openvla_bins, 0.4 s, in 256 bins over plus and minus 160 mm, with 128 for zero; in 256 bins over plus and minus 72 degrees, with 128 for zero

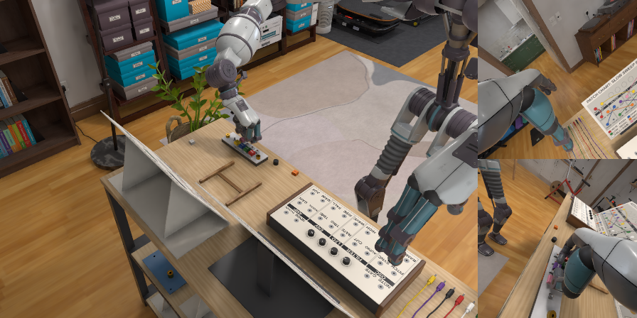R 29 -69 1424, 1 75 66, 61 52 -60, 3, tips 24 41 133, 27 73 135, 9 55 78. L 268 96 575, 1 75 66, 86 -35 38, 119, tips 22 14 152, 30 -130 154, 6 -130 154. Base. Camera 936, -1 -75 -66

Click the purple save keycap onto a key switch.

129 130 129 128 128 128 0 128 128 128 128 128 128 128 128 128 128 128 128 128 128 128 255 128 128 128 128 128 128 128 128 128 128 128 128
